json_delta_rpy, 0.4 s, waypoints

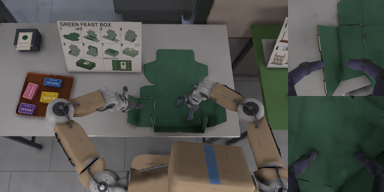R 418 -35 19, -13 24 -96, -89 -45 1, 76, tips 0 -46 146, 0 46 147. L 410 230 66, 21 -28 -94, -3 -96 28, 42, tips 0 29 130, 0 -30 130. Base. Camera 29 160 1297, 34 1 -94, 5 -100 1

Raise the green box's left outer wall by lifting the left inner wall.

{"right": {"position": {"x": -1.1, "y": 0.0, "z": -10.3}, "rotation": {"roll": 0.1, "pitch": -0.4, "yaw": -0.2}, "grip": 0.59, "thumb": {"thumb_x": 0.0, "thumb_y": -2.3, "thumb_z": 0.0}, "index": {"index_x": 0.0, "index_y": -4.3, "index_z": 1.2}}, "left": {"position": {"x": 0.6, "y": -21.0, "z": 9.6}, "rotation": {"roll": -3.3, "pitch": -0.2, "yaw": -0.3}, "grip": 0.25, "thumb": {"thumb_x": 0.0, "thumb_y": -0.2, "thumb_z": -0.4}, "index": {"index_x": 0.0, "index_y": 9.7, "index_z": -1.3}}, "base": {"forward": 0.2, "left": -0.2, "turn_left": 0.0}}
